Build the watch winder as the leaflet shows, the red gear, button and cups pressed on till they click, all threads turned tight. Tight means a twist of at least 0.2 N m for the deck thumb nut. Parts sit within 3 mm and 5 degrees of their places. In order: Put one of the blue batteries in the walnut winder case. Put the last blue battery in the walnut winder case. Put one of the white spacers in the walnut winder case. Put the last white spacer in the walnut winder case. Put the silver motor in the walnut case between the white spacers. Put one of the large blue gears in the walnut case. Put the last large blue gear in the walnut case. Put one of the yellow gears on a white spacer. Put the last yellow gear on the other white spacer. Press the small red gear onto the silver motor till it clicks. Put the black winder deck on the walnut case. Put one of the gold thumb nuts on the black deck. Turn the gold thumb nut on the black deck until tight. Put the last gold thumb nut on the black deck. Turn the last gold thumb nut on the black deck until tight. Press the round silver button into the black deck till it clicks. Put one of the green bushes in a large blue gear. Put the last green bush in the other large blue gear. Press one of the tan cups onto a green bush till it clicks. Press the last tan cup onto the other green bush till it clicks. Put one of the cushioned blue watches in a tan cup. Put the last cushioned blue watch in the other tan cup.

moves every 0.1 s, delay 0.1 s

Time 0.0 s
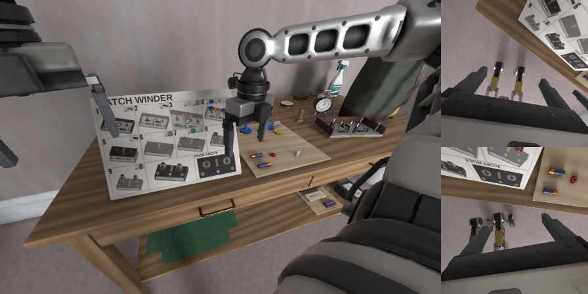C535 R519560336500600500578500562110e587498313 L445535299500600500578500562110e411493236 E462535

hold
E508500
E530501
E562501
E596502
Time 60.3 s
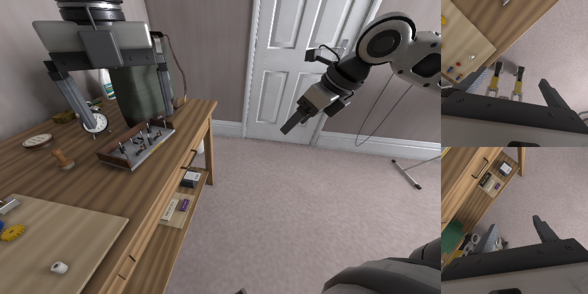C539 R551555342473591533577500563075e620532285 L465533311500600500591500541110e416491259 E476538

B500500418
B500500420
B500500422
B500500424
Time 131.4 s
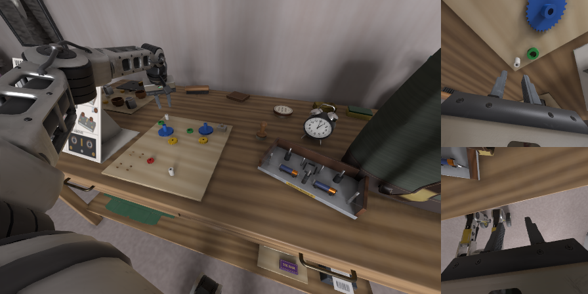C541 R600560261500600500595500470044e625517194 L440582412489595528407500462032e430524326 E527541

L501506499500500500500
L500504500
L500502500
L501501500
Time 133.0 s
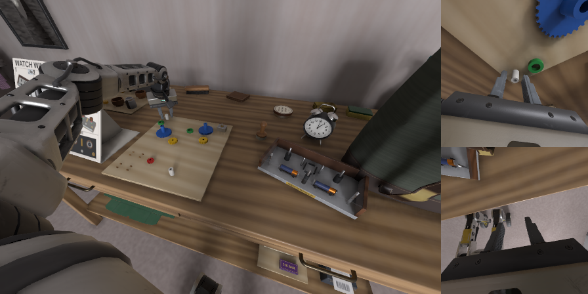C541 R600560261500600500595500470044e625517194 L439594412489595529407500463032e430530327 E527541

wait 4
L500500500500500500496
hold
hold
L500492500
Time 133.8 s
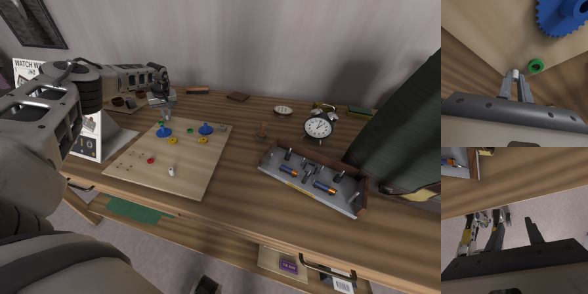C541 R600560261500600500595500470044e625517194 L439594412489595529407500463013e430530327 E527541

L500482500
L501468500
L504460498
L518463490500501500500e495476495
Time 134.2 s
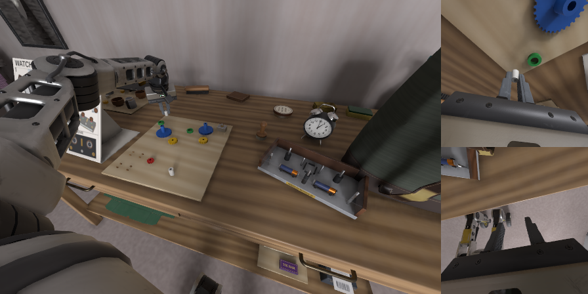C541 R600560261500600500595500470044e625517194 L439587412489595529407500463013e430526326 E527541

L533473481500502500500e492478494
L542486475499502500500e493486494
L545495473499502500500e498490497
L547500473500503500500e502491499
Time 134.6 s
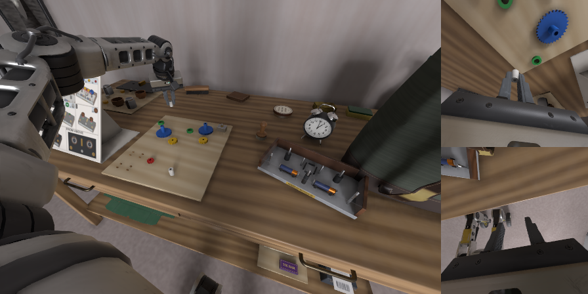C541 R600560261500600500595500470044e625517194 L452575405489595529406500465013e427518324 E527541

L547500473500503500500
L547500473499503500500
L547500473499503499500
L547500473500503499500
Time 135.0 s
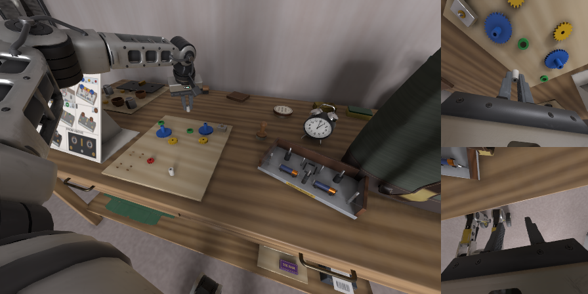C541 R600560261500600500595500470044e625517194 L472575394490595529405500469013e429515324 E527541

L547500473500503500500
L547500473e524490503
L547500473500502500500
L547499473500503500500
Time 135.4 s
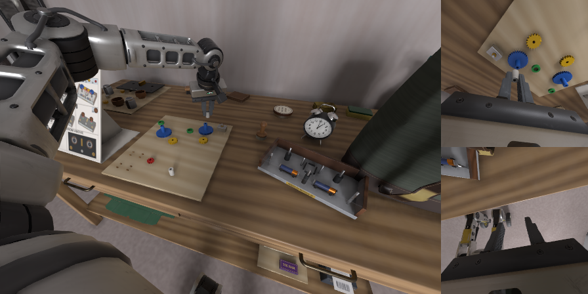C541 R600560261500600500595500470044e625517194 L492575382491595530404500472013e438512326 E527541

L547501472499503499500
L547501473499503499500
L547500473500503500500
L547499473500503500500
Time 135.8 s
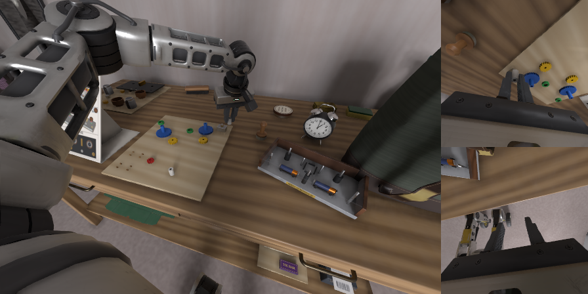C541 R600560261500600500595500470044e625517194 L512575370493595530403500476013e450510327 E527541

L547500473500503500500
L546500473500503500500
L546500473500503500500e540498491
L547500473500503499500
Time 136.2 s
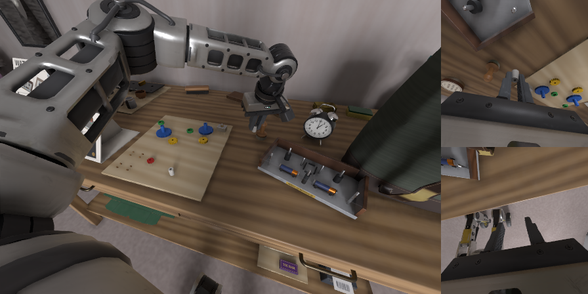C541 R600560261500600500595500470044e625517194 L533574358494595530402500480013e467509326 E527541

L547500473500503499500
L547500473500503500500
L546501474500503500500
L542506476
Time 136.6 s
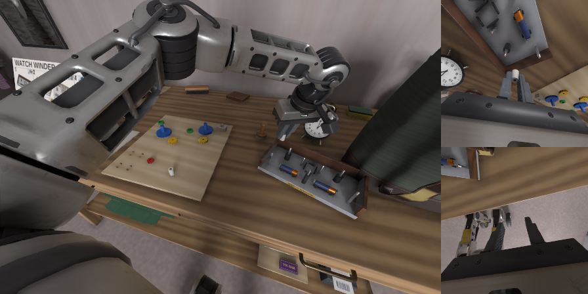C541 R600560261500600500595500470044e625517194 L553574347495595530401500485013e485510320 E527541

L535513479500502499500
L521514488
L507513496
L500509500500500500500
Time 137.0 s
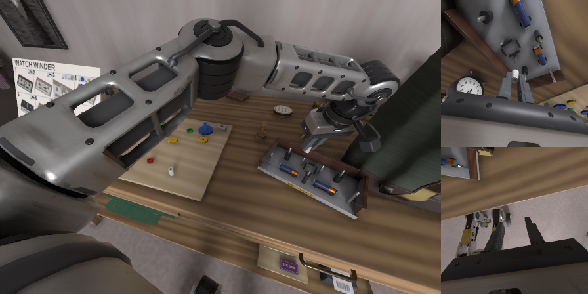C541 R600560261500600500595500470044e625517194 L567579338496595530401500487013e498515313 E527541

L500506500
L500503500
hold
L499501501
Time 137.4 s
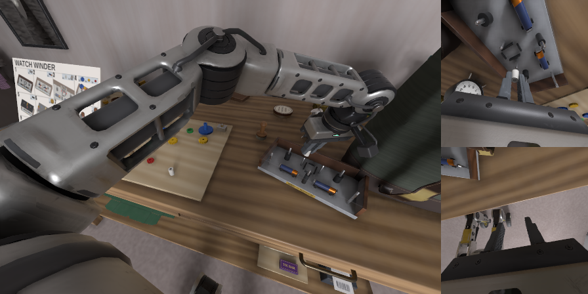C541 R600560261500600500595500470044e625517194 L568581338496595530401500487013e499517313 E527541

hold
hold
hold
L500502499
L500504499
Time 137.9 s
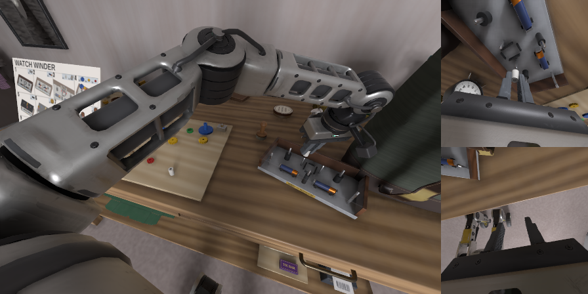C541 R600560261500600500595500470044e625517194 L568582338496595530401500487013e499517314 E527541

L499505499
L500506499
L500506500
L500505500
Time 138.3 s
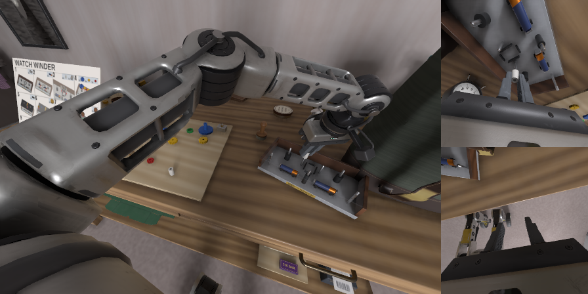C541 R600560261500600500595500470044e625517194 L567584338496595530401500487013e499518314 E527541

L500503500
hold
hold
hold
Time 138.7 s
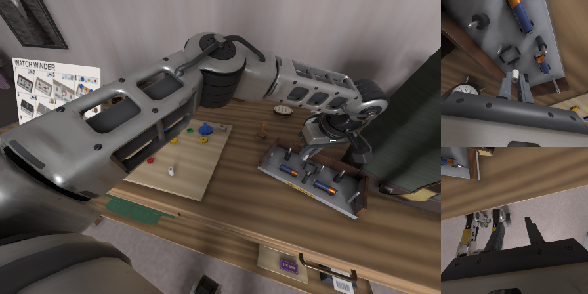C541 R600560261500600500595500470044e625517194 L568585338496595530401500487013e499519314 E527541

L500504500
L500508500
L500512500
L500514500
L500513500
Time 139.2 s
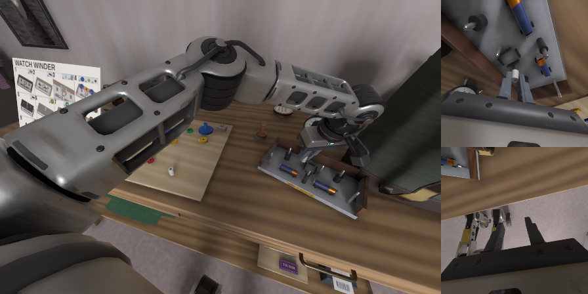C541 R600560261500600500595500470044e625517194 L567588338496595530401500487013e499520314 E527541

L500510501500500500510
L500505501
L500502500
hold
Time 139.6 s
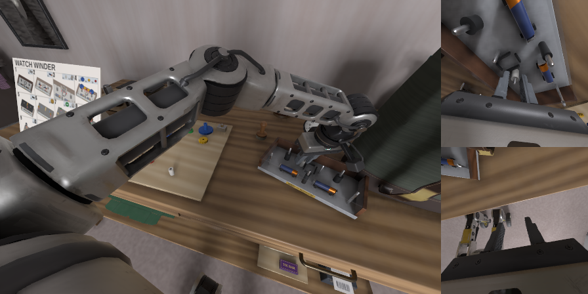C541 R600560261500600500595500470044e625517194 L568592338497595531401500487023e500522314 E527541

L500501500
L500494500
L500485500
L499471500
L495464499
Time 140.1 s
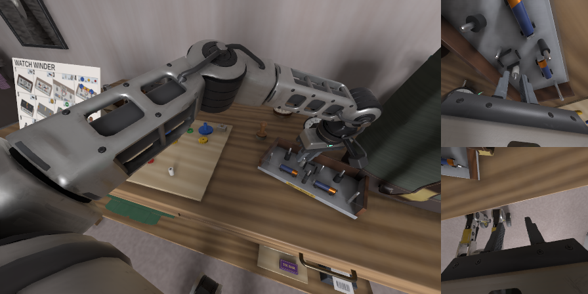C541 R600560261500600500595500470044e625517194 L567588338496595530401500487023e499521314 E527541

L478469498498500500500
L458481496496500500500
L447491496495500499500
L445498495495500499503e446483518
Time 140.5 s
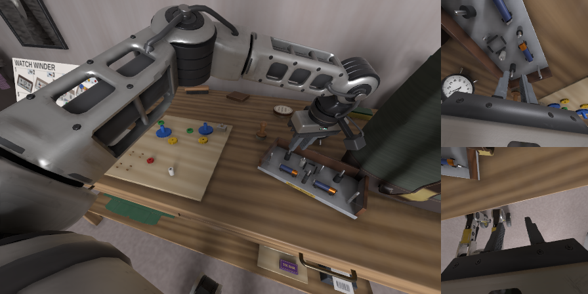C541 R600560261500600500595500470044e625517194 L555576337497596527401500488023e489512318 E527541

L445501495495500500500e447488514
L444501494495500500500
L444501495495500500500
L444501495495500500500
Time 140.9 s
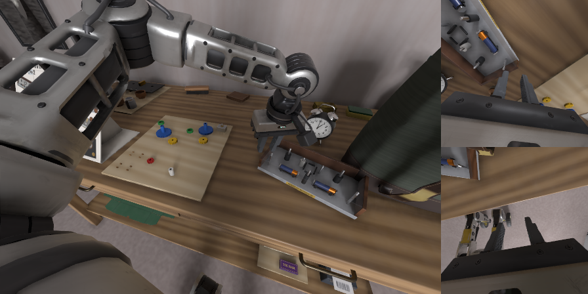C541 R600560261500600500595500470044e625517194 L532576335499598521401501488026e466507325 E527541

L444501495494500500500
L444501495494500500503
L444501495495500500500
L445501495495500501500
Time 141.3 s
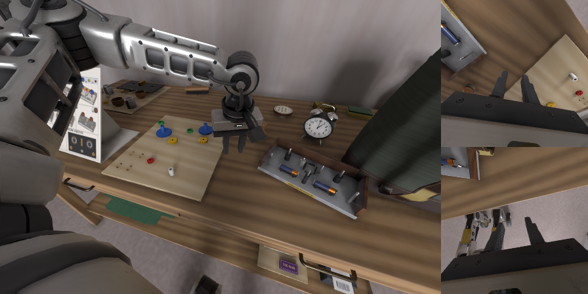C541 R600560261500600500595500470044e625517194 L508576332500599513401501488029e441508325 E527541

L445501495495500501500
L445501495495500500500e445514477
L444501495495500500500e447517472
L446502495495500500500
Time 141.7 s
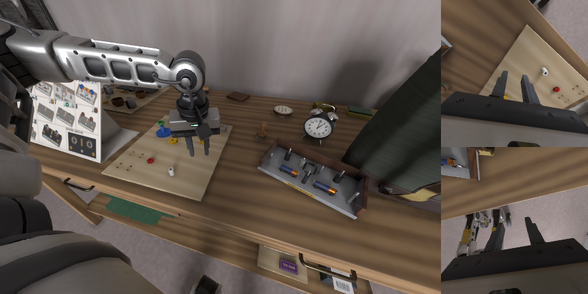C541 R600560261500600500595500470044e625517194 L484577330500600507401501488029e416513318 E527541

L452510495495500500500
L460517496496500500500
L476518498
L491515499
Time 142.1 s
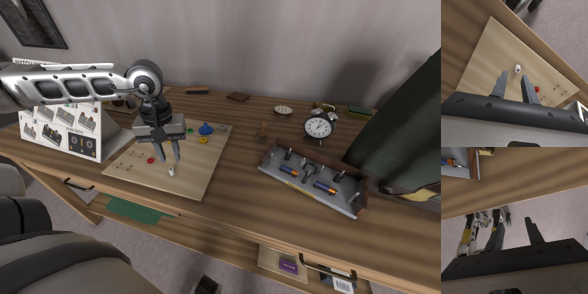C541 R600560261500600500595500470044e625517194 L466582328501600500401501488029e398524305 E527541

L499510500
L501506501
L501503501
L500502500
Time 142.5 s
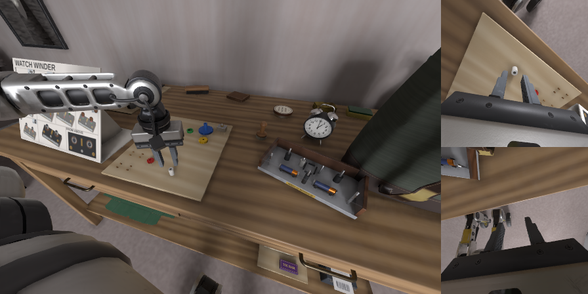C541 R600560261500600500595500470044e625517194 L465585328500600500401500488029e397526304 E527541

hold
hold
hold
L500506500
L500512501499499501500
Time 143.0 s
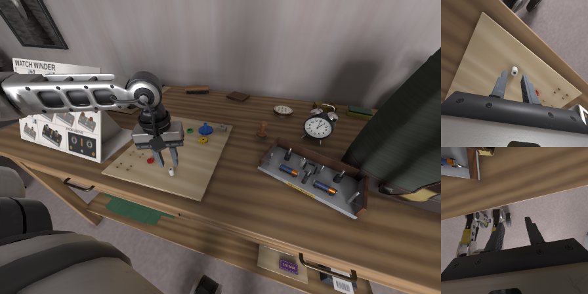C541 R600560261500600500595500470044e625517194 L465586328500600500401500488029e397526304 E527541

L499515501
L499515500500500500500
L500514500
L500512500
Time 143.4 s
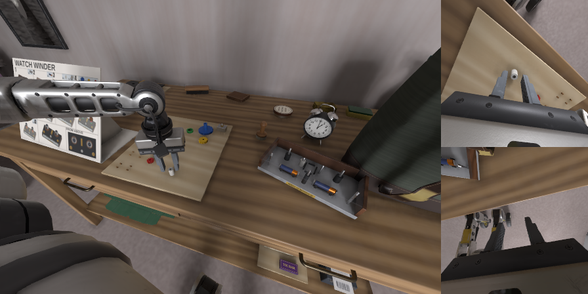C541 R600560261500600500595500470044e625517194 L464592328500600499401499487029e397527304 E527541

L500507500
hold
hold
L500500500500500500480
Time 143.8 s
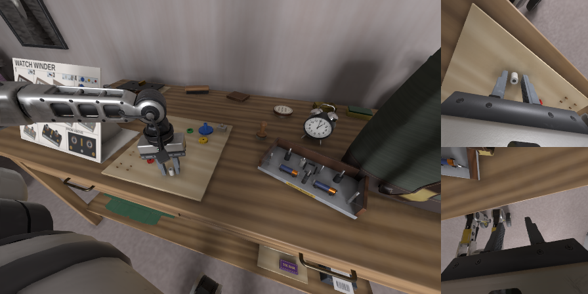C541 R600560261500600500595500470044e625517194 L464595328500600500401500487029e398528305 E527541

hold
hold
hold
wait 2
L500494500
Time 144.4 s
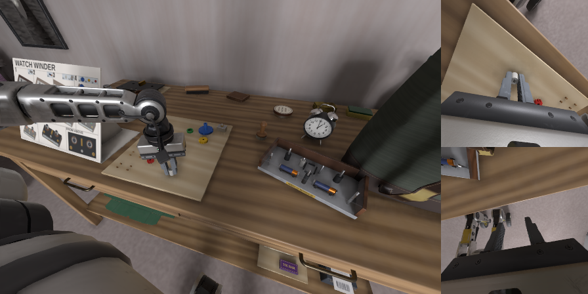C541 R600560261500600500595500470044e625517194 L464595328500600500401500487013e397528305 E527541

L500489500
L500486500
L500487500
L500492499
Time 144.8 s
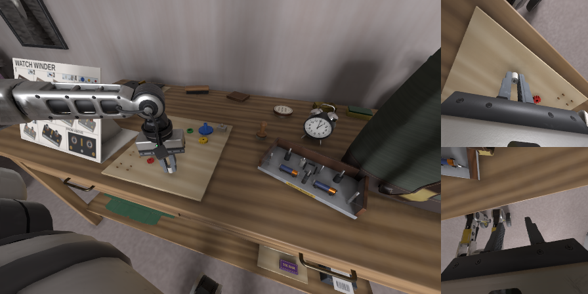C541 R600560261500600500595500470044e625517194 L464591329500600500401500487013e397527304 E527541

L500497500
hold
hold
B500500499
B500500490
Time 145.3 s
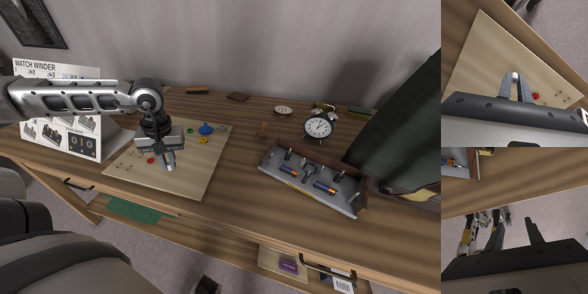C541 R600560261500600500595500470044e625517194 L464589328500600500401500487013e397527304 E527541

B500500473
L501500500 B500500455
R501500499 B500500443
L501500500 B500500439
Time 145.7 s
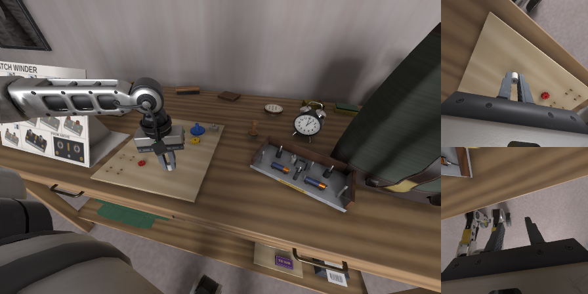C541 R600560261500600500595500470044e625517194 L465589328500600500401500487013e397527304 E527541

B500500443
B500500454
B500500471
hold
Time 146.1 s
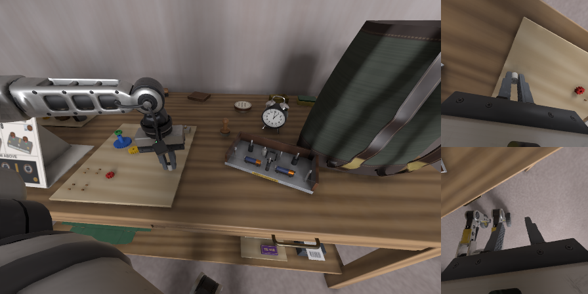C541 R600560260500600500595500470044e625517194 L465589328500600500401500487013e397527304 E527541

R499500501 L499500500
hold
hold
hold
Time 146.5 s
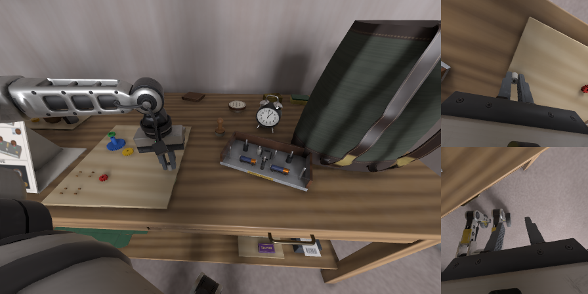C541 R600560261500600500595500470044e625517194 L465589328500600500401500487013e397527304 E527541

L502492500
L508484501
L524481505
L541483509
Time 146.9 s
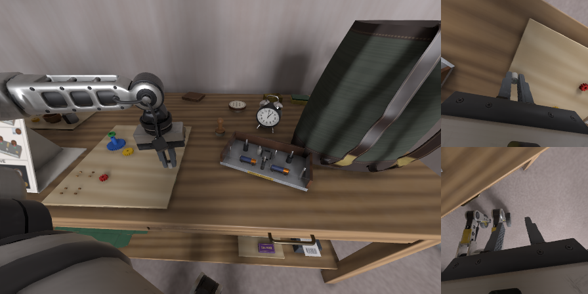C541 R600560261500600500595500470044e625517194 L466585329500600500401500487013e398526305 E527541

L551489510
L555495510
L556498511e553483527
L556498511e555485522
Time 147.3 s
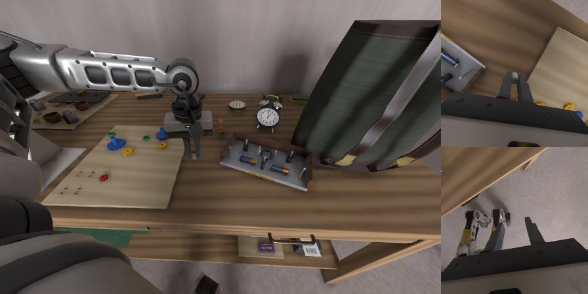C541 R600560261500600500595500470044e625517194 L486580333499600500401499487013e416517319 E527541

L555498511
L555498511
L556498512
L556498512
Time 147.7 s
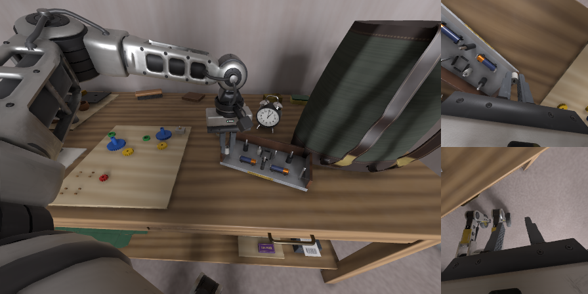C541 R600560261500600500595500470044e625517194 L510580337499600499401499487013e440513327 E527541

L556497512
L555497511
L553499511501501499500
L548503511
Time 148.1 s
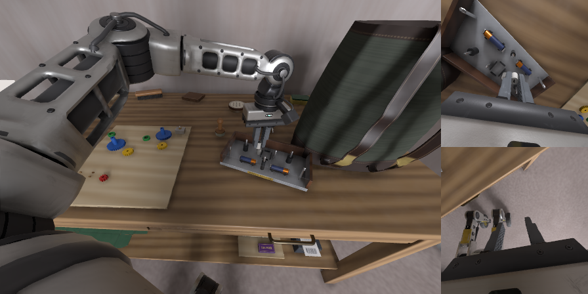C541 R600560261500600500595500470044e625517194 L534579342499600499401499487013e465514328 E527541

L531507507
L512510503
L501509503500500500500
L499506502
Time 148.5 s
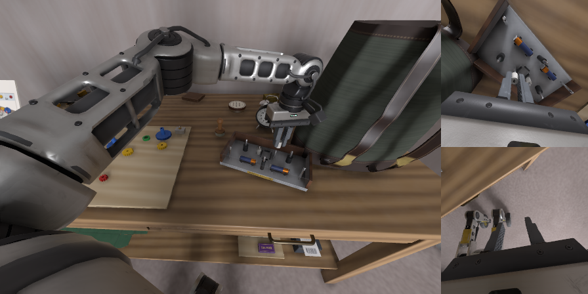C541 R600560261500600500595500470044e625517194 L548581345500600500401500488013e479518325 E527541

L499503501
hold
L499501500
hold
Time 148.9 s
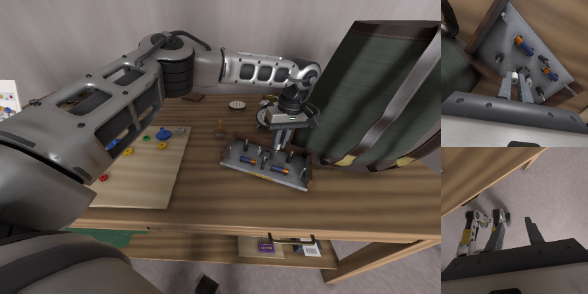C541 R600560261500600500595500470044e625517194 L548583345500600499401500488013e480519325 E527541

hold
hold
L499503501
L499506501
L499508500
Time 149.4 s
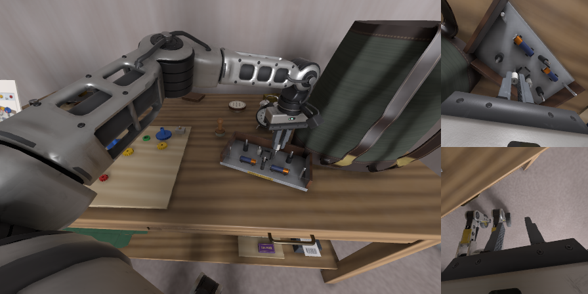C541 R600560261500600500595500470044e625517194 L548583345500600499401500488013e479519325 E527541

L500507500
L500504500
hold
hold
